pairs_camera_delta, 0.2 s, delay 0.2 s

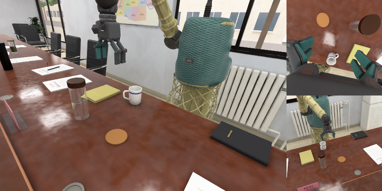R -140 -148 619, -4 89 45, -77 -32 56, 112. Camera 459, 5 -89 -45

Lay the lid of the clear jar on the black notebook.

position x=-100 y=+11 z=+5 rotation rx=-0.2 ry=-0.6 rz=+0.1
